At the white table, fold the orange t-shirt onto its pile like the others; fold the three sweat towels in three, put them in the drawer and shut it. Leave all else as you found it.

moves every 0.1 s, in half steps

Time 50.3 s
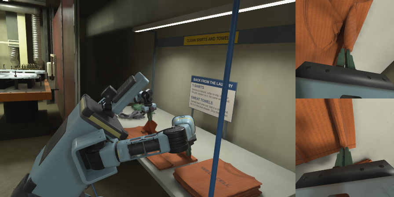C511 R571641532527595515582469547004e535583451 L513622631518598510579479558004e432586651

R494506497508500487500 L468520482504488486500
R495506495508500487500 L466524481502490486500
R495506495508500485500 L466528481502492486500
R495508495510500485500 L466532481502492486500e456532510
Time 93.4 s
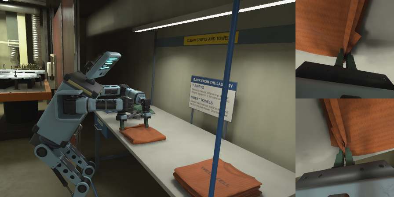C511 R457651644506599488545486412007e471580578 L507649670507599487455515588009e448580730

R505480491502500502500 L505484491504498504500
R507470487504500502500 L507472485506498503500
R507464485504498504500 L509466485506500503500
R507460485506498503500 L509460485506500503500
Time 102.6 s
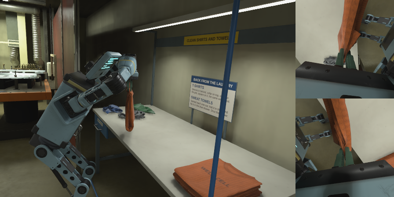C511 R473561597500600500600500509007e459539530 L468560653500600500400500491008e431528718

B502486504
B502483505
B502481505
B502479505
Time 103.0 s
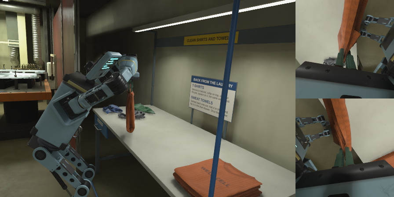C511 R475561592500600500599500511007e461539525 L469560647500600500401500490008e431528712

B503477505
B503475506
B503473507
B503471507
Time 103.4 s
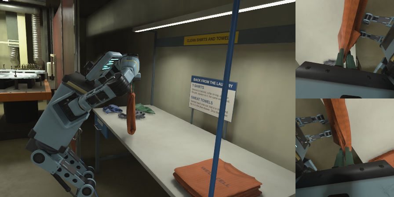C511 R477561583500600500599500512007e465539516 L471560638500600500401500488008e432528703

B504470507
B504469508
B504467508
B504465509
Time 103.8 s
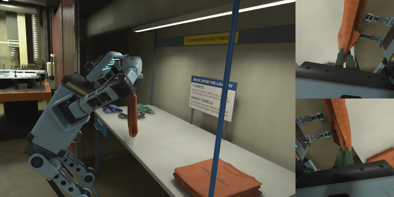C511 R481561574500600500599500515007e470539505 L473560629500600500401500486008e433528691

B504464509
B504463509
B504463509
B505462509
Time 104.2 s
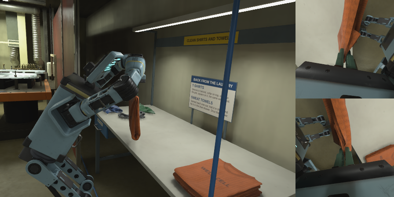C511 R486561559500600500598500518006e477539492 L476560614500600500402500483008e434528678

B505460510
B505460510
B505460510
B505460510
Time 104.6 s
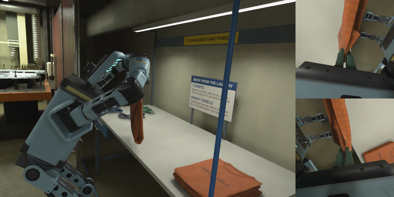C511 R491561546500600500598500520006e484539479 L480560600500600500402500480008e436528663

B504459510
B504459510
B505460510
B505460510
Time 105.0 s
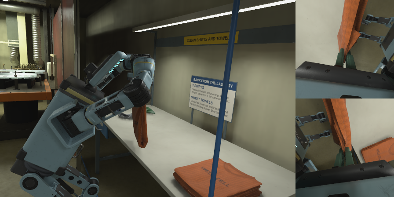C511 R497561532500600500597500523006e492539465 L484560586500600500403500477008e438528648

B505460510
B505460510
B505461510
B504462509
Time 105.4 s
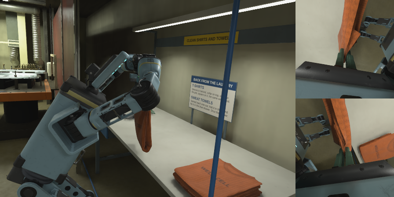C511 R503561519500600500596500526006e500539452 L489560573500600500403500474008e441528633

B504463509
B504464509
B504466509
B504467508
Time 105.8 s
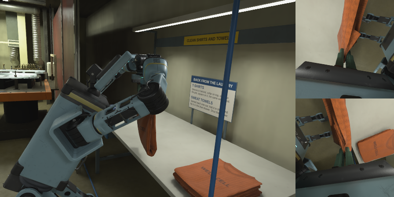C511 R509561508500600500596500529006e508539440 L493560561500600500404500471008e444528619

B504468507
B504469507
B503471507
B503473507
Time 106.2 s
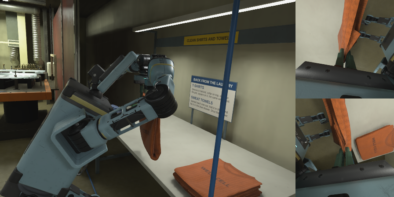C511 R514561498500600500595500531006e515539430 L497560551500600500405500469008e447528608

B503475507
B503477506
B502479505
B502481505
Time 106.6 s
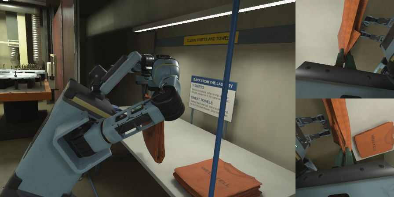C511 R518561491500600500595500533006e520539423 L500560544500600500405500468008e449528600

B502482504
B502485504
B501487503
B501490503
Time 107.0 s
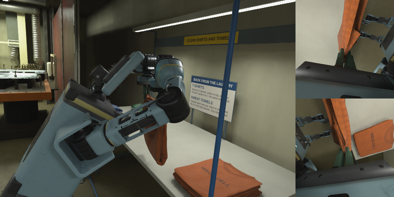C511 R521561487500600500594500534006e524539418 L502560540500600500406500467008e451528594

B501492502
B501494501
hold
hold
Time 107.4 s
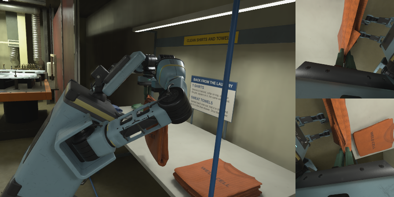C511 R522561485500600500594500534006e526539416 L503560538500600500406500466008e452528592

B500499501
hold
B500497501
B500496500
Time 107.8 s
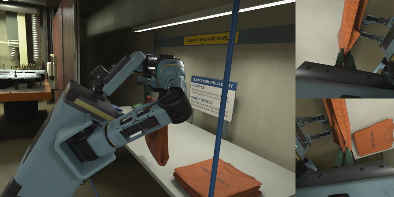C511 R522561485500600500594500534006e526539416 L503560537500600500406500466008e451528591

B501495501
B501495501
B501494502
B501493502
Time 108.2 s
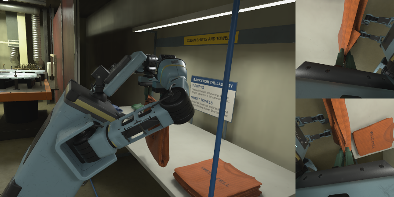C511 R523561483500600500594500534006e527539414 L504560536500600500406500466008e452528589

B501493502
B501492502
B501491502
B501491502
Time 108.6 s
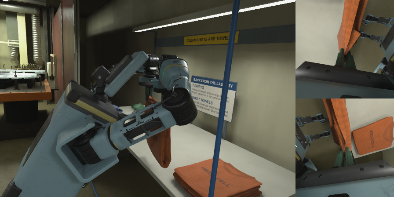C511 R525561481500600500594500535006e529539412 L505560533500600500406500465008e453528587

B501490502
B501490502
B501490503
B501490503
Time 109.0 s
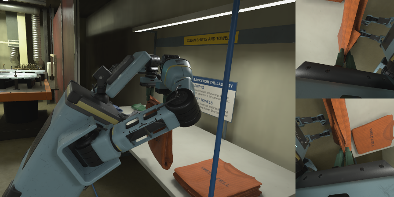C511 R527561478500600500593500536006e531539409 L507560530500600500406500465008e454528583

B501489503
B501489502
B501489502
B501489503
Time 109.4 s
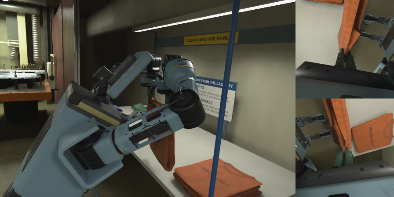C511 R529561474500600500593500536006e534539406 L509560526500600500407500464008e455528579

B501489503
B501490503
B501491502
B501491502
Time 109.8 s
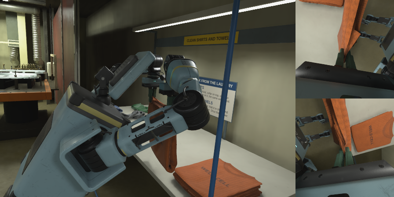C511 R531561471500600500593500537006e536539403 L510560523500600500407500463008e457528575

B501491502
B501491502
B501492502
B501493502
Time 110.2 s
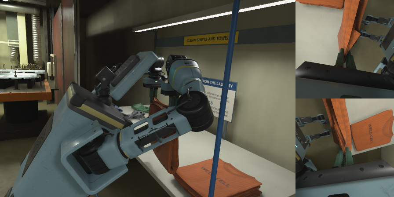C511 R532561468500600500593500538006e539539400 L512560520500600500407500462008e458528572

B501494502
B501495501
B501495501
B500496501
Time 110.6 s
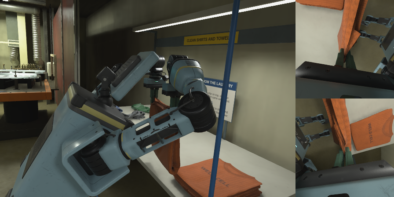C511 R534561467500600500592500538006e540539398 L513560519500600500407500462008e458528570

B500497501
hold
hold
hold
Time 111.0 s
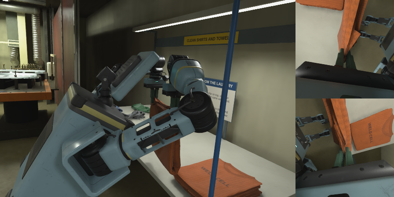C511 R534561467500600500592500538006e541539398 L513560518500600500408500462008e459528570

hold
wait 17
E497499
E480494
E450483
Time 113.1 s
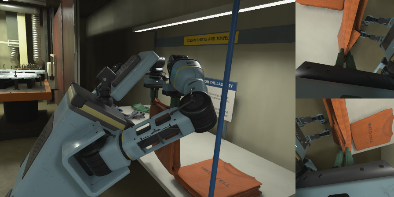C511 R534561467500600500592500538006e540539398 L513560518500600500408500462008e459528570

E415471
E387462
E374458
E378459
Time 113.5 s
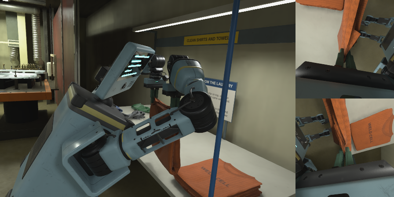C511 R534561467500600500592500538006e540539398 L513560518500600500408500462008e459528570

E400466
E435478
hold
hold
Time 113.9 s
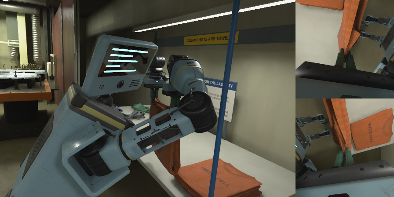C511 R534561467500600500592500538006e540539398 L513560518500600500408500462008e459528570

hold
hold
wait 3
E514508
E542526
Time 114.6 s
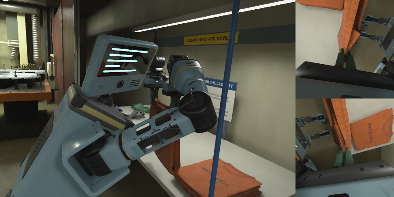C511 R534561467500600500592500538006e540539398 L513560518500600500408500462008e459528570

E576547
E603564
E614570
E605564
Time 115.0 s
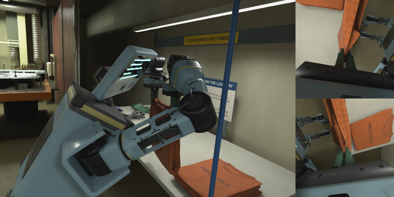C511 R534561467500600500592500538006e540539398 L513560518500600500408500462008e459528570

E576547
hold
hold
hold
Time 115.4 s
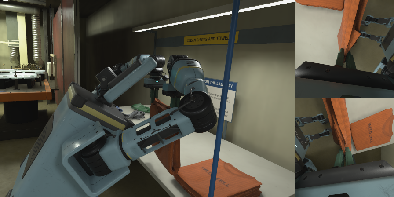C511 R534561467500600500592500538006e540539398 L513560518500600500408500462008e459528570

hold
hold
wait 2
B501502496
B504508484
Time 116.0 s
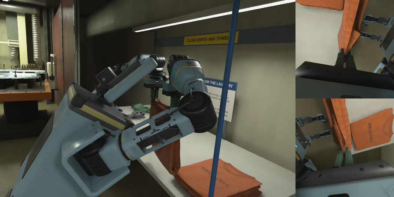C511 R534561466500600500593500537006e540539398 L513560518500600500407500463008e459528570

B509516467
B514523451
B517528440
B518530436
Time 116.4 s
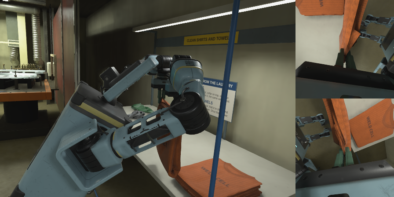C511 R537561462500600500597500523006e534539394 L524560516500600500403500477008e476528575

B518529438
B516525445
B512519458
B507512473
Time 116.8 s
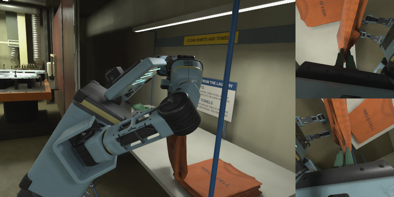C511 R539561457500600500600500508006e525539389 L535560513500600500400500492008e498528578

hold
hold
hold
hold
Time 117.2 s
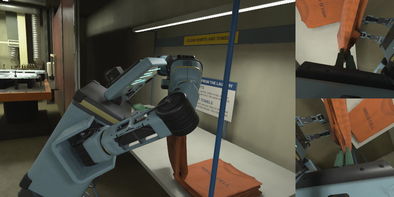C511 R539561456500600500600500508006e524539389 L535560512500600500400500492008e500528578

hold
hold
hold
hold
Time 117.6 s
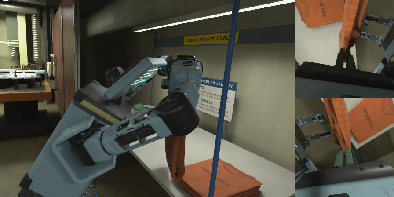C511 R539561456500600500600500508006e524539389 L535560512500600500400500492008e500528578

hold
hold
hold
hold
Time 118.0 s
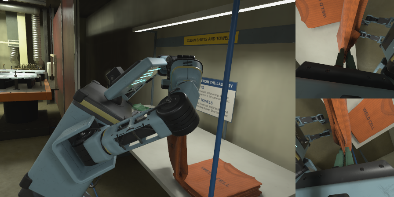C511 R539561456500600500600500508006e524539389 L535560512500600500400500492008e500528578

hold
hold
hold
hold
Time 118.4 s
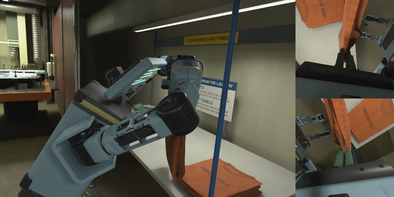C511 R539561456500600500600500508006e524539389 L535560512500600500400500492008e500528578

hold
hold
hold
hold
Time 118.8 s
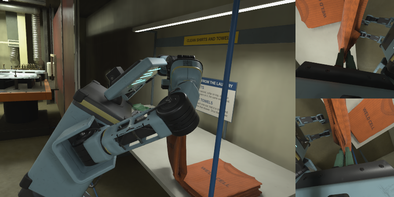C511 R539561456500600500600500508006e524539389 L535560512500600500400500492008e500528578

hold
hold
hold
hold
